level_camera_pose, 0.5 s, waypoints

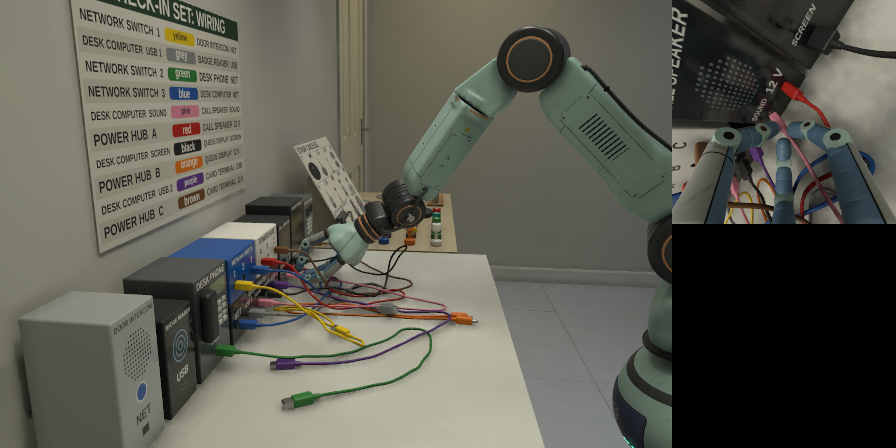R -69 347 1080, -79 59 14, 58 80 -11, 11, tips 0 -15 146, 11 7 145, -12 7 145. Base. Camera 381, 0 22 98, 100 1 0
R483587520421559514558580489011t500500500i500500500m500500500 B500500500

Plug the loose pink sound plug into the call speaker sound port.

R482587520421559514558581489008t500503501i500500501m502499501
